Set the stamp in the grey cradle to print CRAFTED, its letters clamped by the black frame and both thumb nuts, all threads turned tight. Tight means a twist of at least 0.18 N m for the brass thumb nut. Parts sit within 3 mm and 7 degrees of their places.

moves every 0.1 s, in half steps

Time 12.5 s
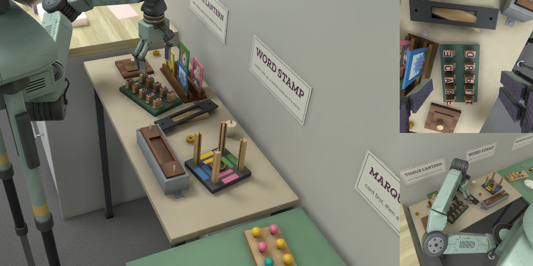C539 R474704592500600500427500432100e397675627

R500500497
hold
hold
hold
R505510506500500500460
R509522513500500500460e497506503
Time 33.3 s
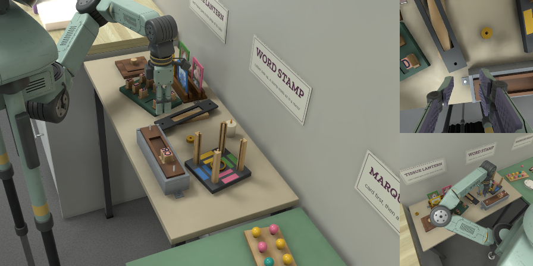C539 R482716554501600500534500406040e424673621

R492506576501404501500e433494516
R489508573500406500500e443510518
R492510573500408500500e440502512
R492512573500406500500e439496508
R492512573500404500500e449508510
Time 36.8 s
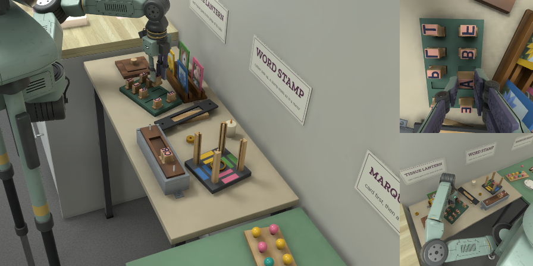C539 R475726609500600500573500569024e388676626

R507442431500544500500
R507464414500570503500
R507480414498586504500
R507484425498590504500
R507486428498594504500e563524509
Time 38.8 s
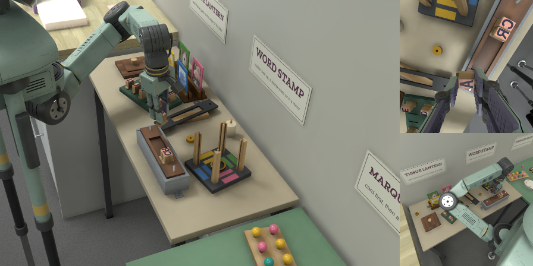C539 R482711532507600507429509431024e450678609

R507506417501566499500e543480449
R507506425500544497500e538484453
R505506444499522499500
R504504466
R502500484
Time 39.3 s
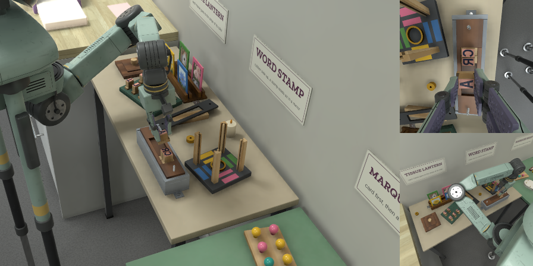C539 R484712516510599505409511460024e459674598

R502500496499500499500
R500500500
hold
hold
R499506501
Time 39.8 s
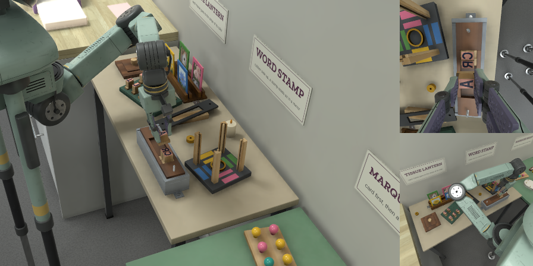C539 R484712515510599504409511460024e459674598

R499514501
R501522501
R501524501
R500526500
R500526500
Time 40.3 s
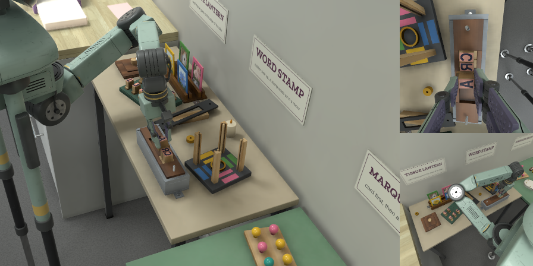C539 R484718515510599504409511460024e460676599

R500522500
R500518500
R499512499
R499508499500500503500
R500506500498500504500
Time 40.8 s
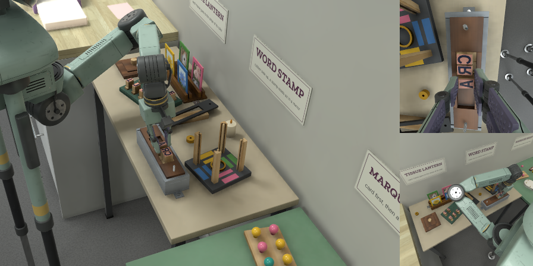C539 R484722515509599504409510460024e460678599

R503508500497500508500
R504510499495500510500
R506510497495500510500
R504508499497500508500
R503506500497500506500
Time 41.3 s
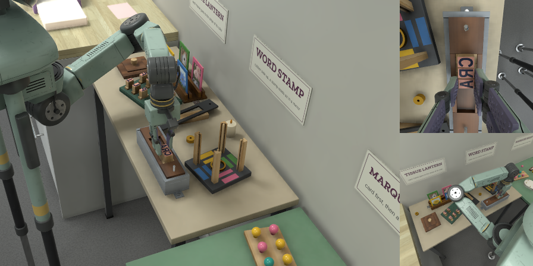C539 R485724515502600501408502460024e462682600

hold
hold
hold
R500502500500500500516
hold
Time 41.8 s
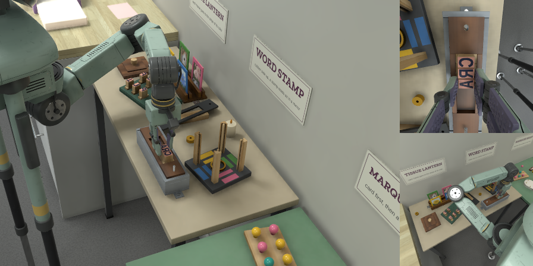C539 R485724515500600500408500460028e462682600

hold
hold
hold
hold
R500494500
R500482500
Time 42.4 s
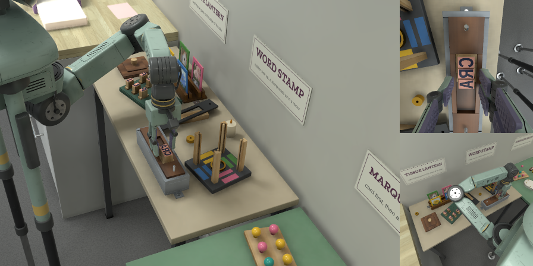C539 R485724515501600500408501460040e462682600

R498468510
R495454524
R488460552
R483478584500496500500
R478496608500492500500e411504578
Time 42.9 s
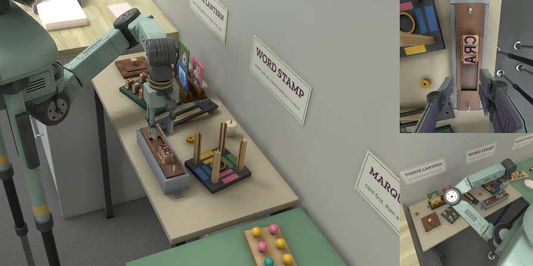C539 R483715525501600500409501459040e454681607

R477500612501490501500e400502577
R475500614501490501500e392500569
R475500611501490501500e389502560
R478502611501488501500e381494548
R477502610501488501500e383496539
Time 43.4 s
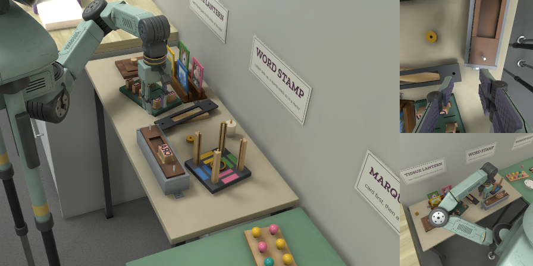C539 R476715555501600500413500451040e425681624

R477504612501488501500e382496529
R477508612500488500500e386502522
R477512610500488500500e392500511
R478516611501488501500e398496502
R477518612503488500500e409506500
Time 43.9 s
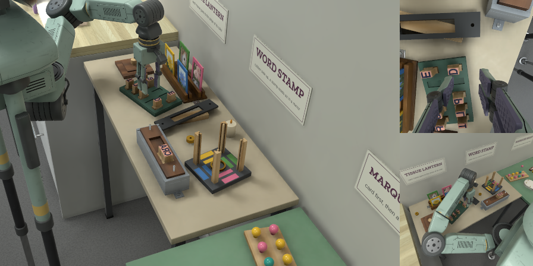C539 R471718581500600499418500442040e396682629

R477518610503488500500e417498493
R478518611503488500500e427502492
R478518608501488501500e445516497
R480518604500492500500e453512494
R481516591500496500500e458492487
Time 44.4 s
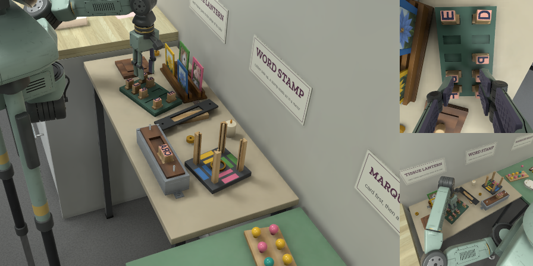C539 R464723612500600499425499434040e378684628

R485512572503498500500e471490489
R491508546503498500500e485498495
R496504525
R498500510
hold
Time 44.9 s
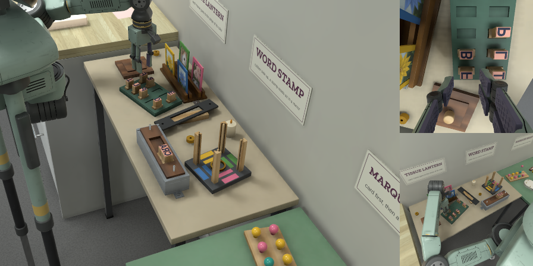C539 R462725624500600500426500433040e374683627

hold
R501510499500498500500
R501520499
R500530500500498500500
R500536500
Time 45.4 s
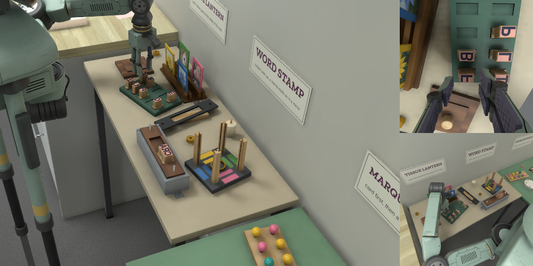C539 R462729624500600500427500432040e374685627

R500532500500498500500
R500524500
R500512500
hold
hold
R500500500500500500478
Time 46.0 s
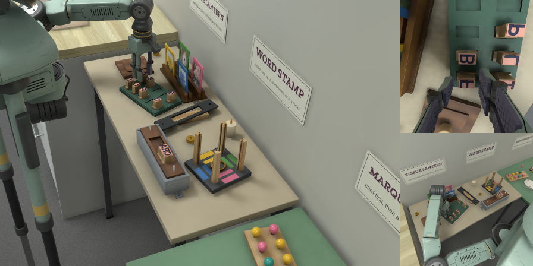C539 R462733624500600500427500431040e373687628

hold
hold
hold
hold
hold
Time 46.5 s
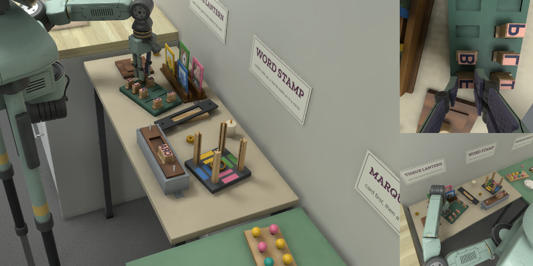C539 R462734624500600500427500431024e373687628

hold
hold
R500496500
R500490500
R500478500
R500462500
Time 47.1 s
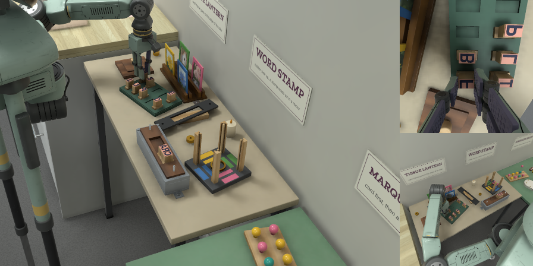C539 R462732624500600500427500431024e373686627

R502446490
R505430473
R510434447501502499500
R515454420501506499500
R520470399501508499500
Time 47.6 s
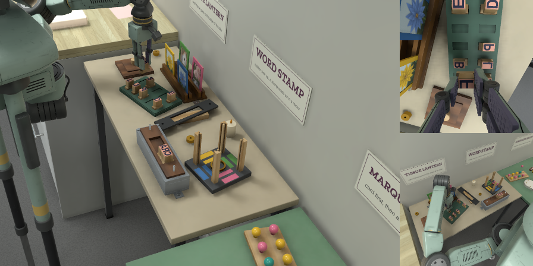C539 R464717613501600501426501433024e377678625

R520478393500510497500
R520480393500512497500
R520482393500512497500
R522486392500512497500e566490504
R522488392500514497500e573494505
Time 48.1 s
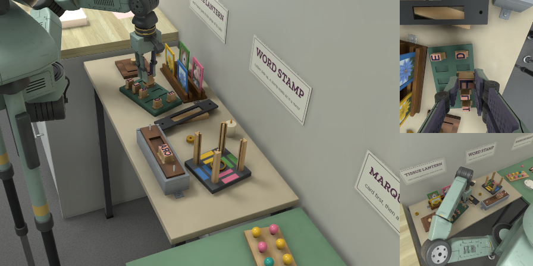C539 R469711585503600503420504440024e389670624

R520492393500514497500e585498503
R521496390500512497500e592496496
R522500389502512496500e602502492
R522500392502512496500e608502484
R520500393500512497500e617510478
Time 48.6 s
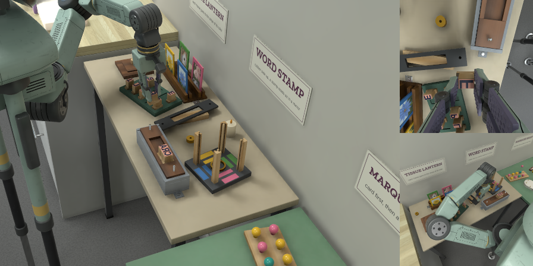C539 R475710557506600505414508450024e414669622

R522502389500514497500e616502466
R522504392500512497500e615504456
R520506393500510497500e607498444
R519508400499508496500e601508444
R518508411500506497500e584504443
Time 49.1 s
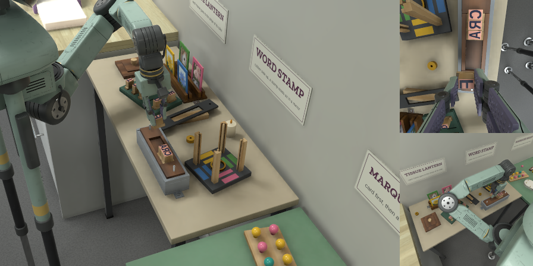C539 R480711529509599505409510459024e443670609

R514506433499504499500e558500454
R508504456e536502469
R504500477e523508484
hold
R501500499
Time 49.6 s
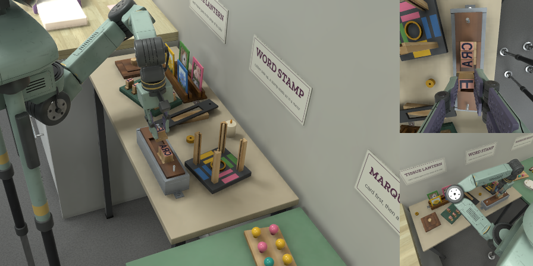C539 R482712519510599504409510461024e453670601

hold
hold
R500508500
R500514500
R500520500
R500522500
